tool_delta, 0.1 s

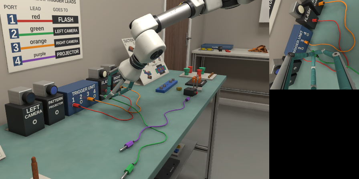R -102 290 915, -53 72 45, 55 70 -46, 3, tips 0 -3 195, 10 2 198, -10 2 198. Base. Camera 371, 0 28 96, 100 0 0

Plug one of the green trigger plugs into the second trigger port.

R475486537501487488497t500502499i488496495m513496495 B500500500
